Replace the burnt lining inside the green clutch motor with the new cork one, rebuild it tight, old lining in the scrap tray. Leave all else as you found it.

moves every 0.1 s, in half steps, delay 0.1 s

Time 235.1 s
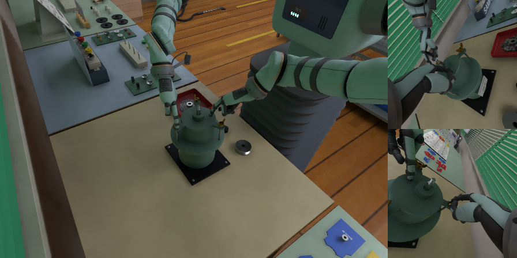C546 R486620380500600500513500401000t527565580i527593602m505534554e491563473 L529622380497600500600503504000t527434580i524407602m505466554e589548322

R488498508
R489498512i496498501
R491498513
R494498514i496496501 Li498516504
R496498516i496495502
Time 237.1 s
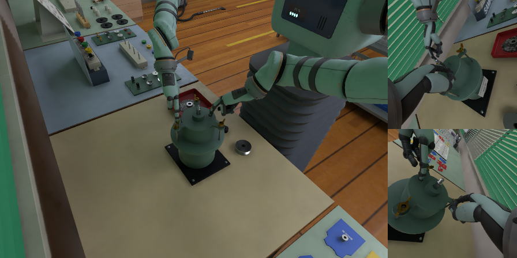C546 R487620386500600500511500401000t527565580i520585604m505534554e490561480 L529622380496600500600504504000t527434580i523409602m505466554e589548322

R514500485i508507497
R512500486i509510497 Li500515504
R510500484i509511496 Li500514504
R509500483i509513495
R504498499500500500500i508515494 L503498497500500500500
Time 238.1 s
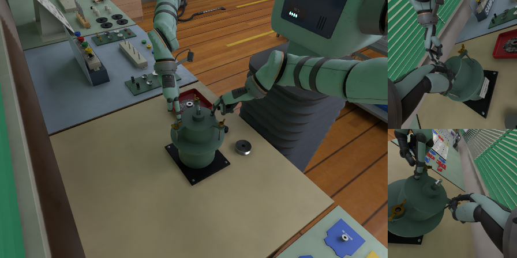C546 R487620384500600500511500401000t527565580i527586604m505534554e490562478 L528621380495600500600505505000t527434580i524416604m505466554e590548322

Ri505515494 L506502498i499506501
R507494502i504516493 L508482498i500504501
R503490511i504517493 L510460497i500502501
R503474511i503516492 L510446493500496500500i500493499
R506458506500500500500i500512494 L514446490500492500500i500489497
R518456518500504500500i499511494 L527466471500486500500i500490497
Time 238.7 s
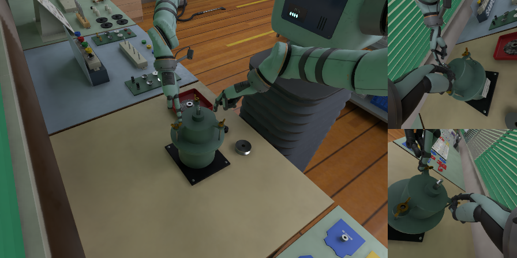C546 R487618386500600500511500401000t527565580i529596600m505534554e490560481 L530614379496600500600504506000t527434580i524418605m505466554e591542321

R533466538500508500500i495494504 L537486451502480499500e548482479
R547480559500510500500i496488506 L535500452502480499500
R558492574500512500500i497488506 L527506467499486498500
R560500580501512498500i498493503 L516504485
R557504577501512498500 L505500496500498500500
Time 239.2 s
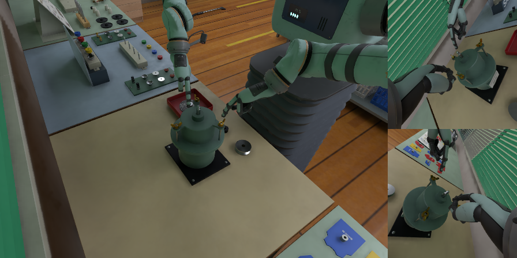C546 R497611398499600500504500400000t527565580i525595601m505534554e489554493 L537611369496600501598504521000t527434580i524408602m505466554e601538317

R546506561501510498500
R531506541500506500500
R517502520
R508498506
R504498501501500498500
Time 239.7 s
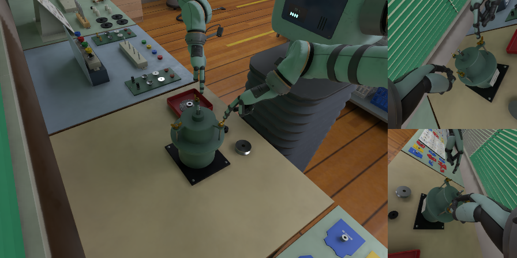C546 R507612412499600499496499400000t527565580i524592602m505534554e491553505 L538611369496600501598504521000t527434580i524408602m505466554e602539317

hold
L502496501
hold
hold
R502498501
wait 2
R499510502 L501514502
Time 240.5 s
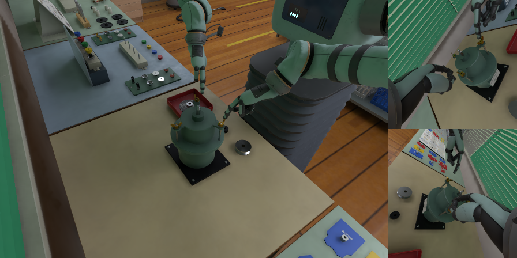C546 R507613412500600500496500400000t527565580i524592602m505534554e491553505 L538611368496600501598504521000t527434580i524408602m505466554e602539317

R499524502 L501530502
R499528502 L501534502
R499524498 L498530501
R492514488 L485518505
R481504479 L472504511
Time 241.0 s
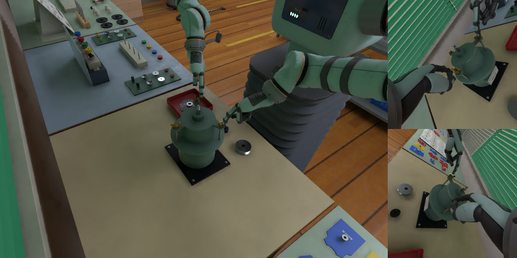C546 R506619412500600500496500400000t527565580i524592602m505534554e491557505 L537618368496600501598504521000t527434580i524408602m505466554e601545317

R473498485i500501499 L475498522
R465498502i499502499 L487498533i502498499
R472498525 L509496535e478502511
R486498544i497500500 L530496531i503498499e493498504
R510498547 L544498514i503500500e515500493
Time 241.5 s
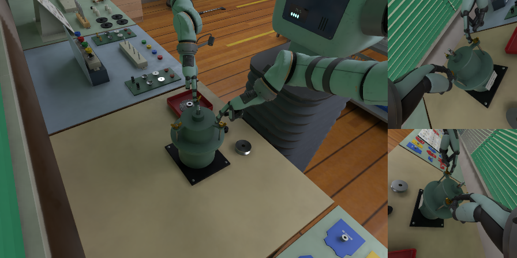C546 R500619410500600500497500400000t527565580i527595601m505534554e491556505 L534619373496600501597504522000t527434580i522407602m505466554e593546320

R533498538i497497501 L546498494i503503501e533502486
R544496514i499496502 L532496474i503504501
R543496485i500496501 L511498461
R528496462i501497501 L486498460i499504502
R508498452 L465498469i498504502
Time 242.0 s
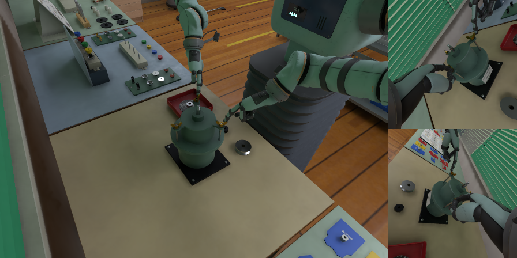C546 R506619417500600500496500400000t527565580i521592602m505534554e492557509 L540619371496600501598504521000t527434580i529405600m505466554e601546317

R484498455i502500500 L455500491i496502501
R466500471i502502500 L458500513i496499500
R459500496i502503499 L476502530i497495499
R460500520i500504499 L496506541i498492499
R474498539i499505498 L518506538i500490498e478506511
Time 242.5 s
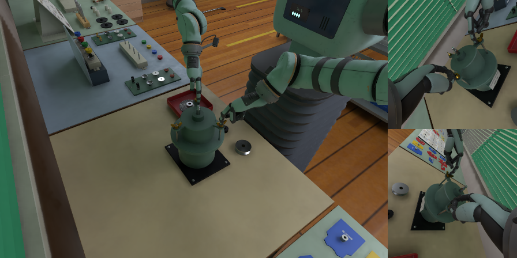C546 R503619408500600500497500400000t527565580i526588603m505534554e491558502 L533618371495600501598505521000t527434580i522420605m505466554e596545319

R493498552i498504499 L535506531i502490498
R516498547 L542502508i502492498
R537496531i498499501 L542500485i502494498
R545496503i500497501 L522498468499500498500i503497499
R541496477i501496502 L500496458i503501500
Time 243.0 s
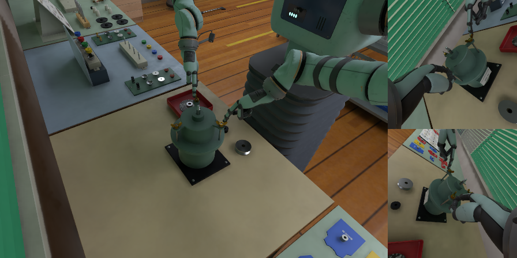C546 R502620417500600500496500400000t527565580i523597600m505534554e492556511 L540620374496600501598504522000t527434580i522406602m505466554e598547318

R523498460i501496502 L476496463i500502501
R502498451i502498501 L460498477i498501500
R478498461500500500500i502500500 L455498503i498499499
R463500480i502500500 L463498524i498498499e454498520
R462498507i501501499 L486496538i499495498e462500518
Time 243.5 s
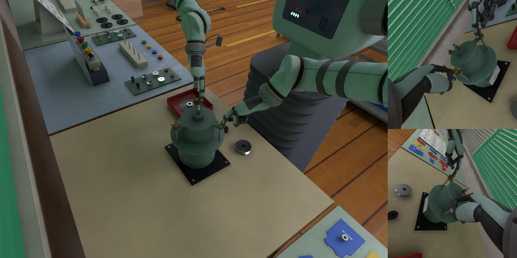C546 R506620408500600500496500400000t527565580i524589603m505534554e491559502 L534620368496600500598503521000t527434580i524412603m505466554e598545318

R468498531i499502499 L509496543i500495498
R487498546i499502499 L532496536
R507496550i498501500 L546496521
R529496539i498498501 L545498497i502500500
R542498521 L537498476i502504502
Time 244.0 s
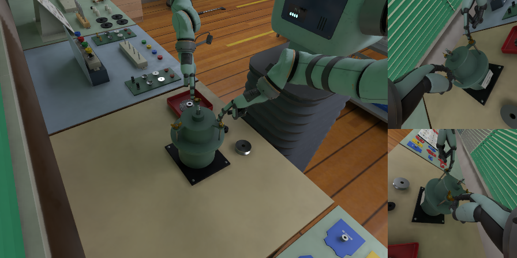C546 R500620415500600500496500400000t527565580i525595601m505534554e492556509 L537620375496600500597503522000t527434580i522402599m505466554e594547320

R543498491i500496501 L518498463i501506503
R536498468 L494498458i500506503
R513498454i502500500 L472500469i497506503
R490498453i501501500 L457500484i496504502e476490509
R471498467i501501500 L457502505i495502501
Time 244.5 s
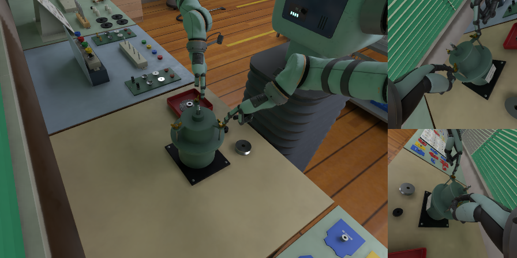C546 R508620412500600500496500400000t527565580i523591602m505534554e491559505 L538619369496600501598504521000t527434580i530408602m505466554e601545317

R460500487 L469504522i495497500
R462500514i500501500 L491502532i494497500
R473496535e505480532 L515498537i497497499
R497494547 L528496525i499498499
R518496547i498497501 L528496510i501498499
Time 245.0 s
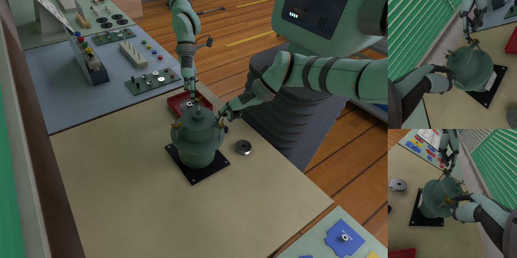C546 R499620411501600500496500400000t527565580i525595601m505534554e491557505 L533620374497600501598503522000t527434580i524410603m505466554e592546320

R525498528 L518496503
R523498508i500496501
Ri502497501
hold
R504496499 L504498499
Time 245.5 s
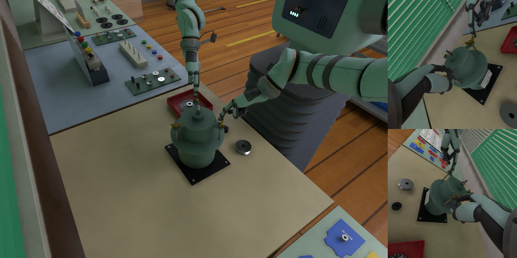C546 R503620417500600500495500400000t527565580i522591602m505534554e492556510 L536620375496600500598503522000t527434580i525407602m505466554e593546320

Ri502501500 Li499502500
Ri503501499
Ri503502499
R513496494 L511498495i499502501
R531496478 L532498480i499501501
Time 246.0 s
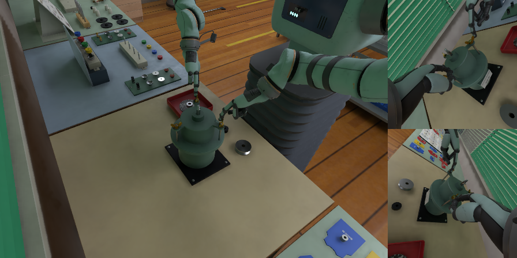C546 R503620417500600500495500400000t527565580i524590602m505534554e492556510 L536620375497600500598503522000t527434580i524408601m505466554e593546320

R536496466 L536498466i499503501
R516496457i502504499 L513498459i497503502
R495496462i502504498 L485498463i496503502
R481498479i502506498 L464498479e483490507
R476498497i500505498 L460496498i497500500
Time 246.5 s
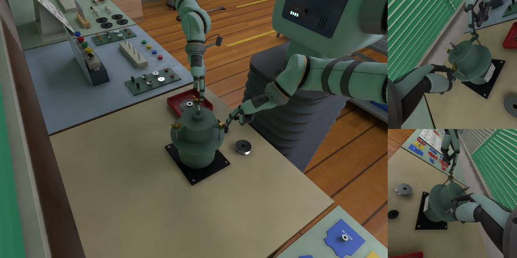C546 R506620409500600500496500400000t527565580i526590603m505534554e491559502 L539620368496600500598503521000t527434580i525411603m505466554e601545317

R476498505 L473496514i498499499
R485498507 L486496523i500499499
R496498507 L496498522i501498499
R500496506i498500500 L503496516i502496499
Ri497499501 L505496511i502495498
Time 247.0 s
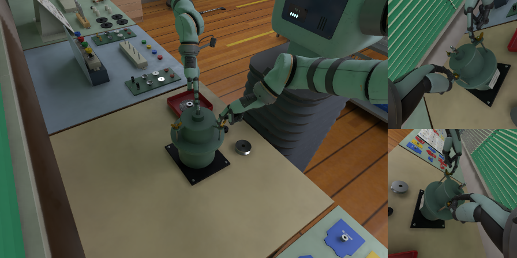C546 R502620409500600500496500400000t527565580i528595600m505534554e491558503 L532620370497600500597503522000t527434580i520412603m505466554e595545319

Li502495498
Ri496497501 Li503497498
Ri496496501 Li503497499
Ri495496501
Li504499500
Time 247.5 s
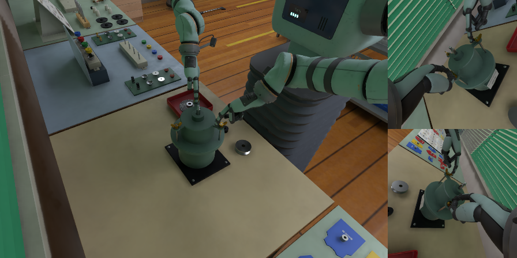C546 R502620409500600500496500400000t527565580i526594601m505534554e491558503 L533620371497600500597503522000t527434580i521407601m505466554e594545319

L504496505i504500500
R496498507i498497501 L505498509i504500500
R493498511 L504498513i505501500
R493498512i498497502 L507496515
R496498514i498496502 L508496514i504502501
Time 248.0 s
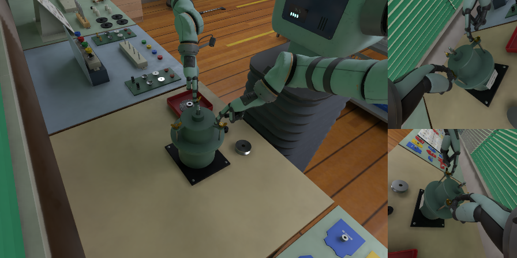C546 R501620410500600500496500400000t527565580i524593601m505534554e491558504 L533620372496600501597503522000t527434580i524405601m505466554e594545320

R496498516i498496502 L510496514i503503501
R497498518i498494503 L512498513
R499498517i498493503 L514498510i502503501
R501498516i498492503 L513496509i501504501
R505498517 L512498507i500505502
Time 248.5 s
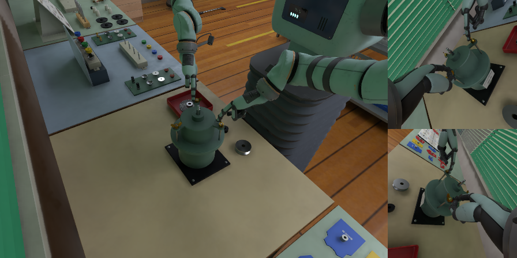C546 R500620412500600500496500400000t527565580i524598600m505534554e491557507 L535620374496600500597504522000t527434580i526404601m505466554e593546320

R507498517 L514498504i499506502
R507498517i499489504 L518496503i499506502
R511498515 L517498501i498507503
R515498514i500488505 L516498497
R516498512i501487505 L515498495i498507503
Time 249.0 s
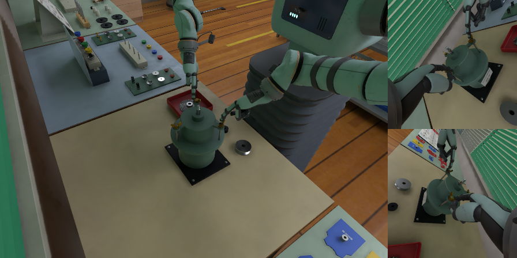C546 R501620415500600500495500400000t527565580i522598599m505534554e492556509 L538620374496600501598504522000t527434580i527405600m505466554e595546319

R517498507i501486505 L512498492i497508503
R518498505i502484505 L510498491
R520500502i503483505 L507498489
R521500500i505484505 L505498488i497502501
R520498496i505489503 L503498489
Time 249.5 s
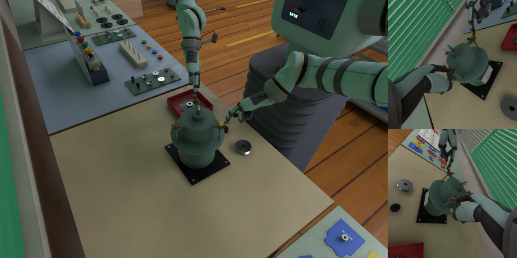C546 R503620416500600500494500400000t527565580i518589603m505534554e492557509 L540620372496600501598503521000t527434580i526412603m505466554e599546318

R519498492i506492502 L500498487i496501500
R517498488i507493501 L498498488i496499499e500490500
R517500488i508496501 L497498489i496497499
R503498503500500500500 L506498500i497497499
Ri504505499 Li497496499
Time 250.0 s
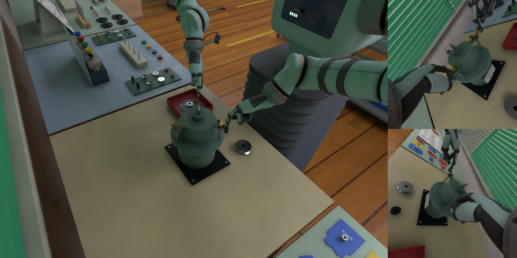C546 R506620414500600499495500400000t527565580i523578605m505534554e492558507 L539620370497600500598503521000t527434580i524414604m505466554e600544317

R499496502i499509498 Li500496499
Ri498509498 Li502497499
Ri498509498 Li503498499
Ri499509497 Li502498499
R501498496i499510497 L501498498i502499500e507508496
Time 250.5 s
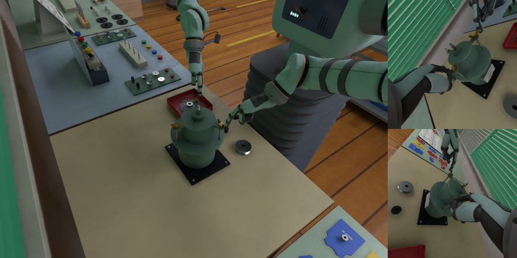C546 R505620415500600499494499400000t527565580i526583605m505534554e492558508 L540620370496600500598503522000t527434580i523409602m505466554e599545317

R506498492i498511496 L498500494i501499500e504508499
R510498491i498512496 L495502491
R507498488i498514495 L491500490i500498499
R504500486i499507497 L491500490
R503498489i500499500 L490498495i499496499
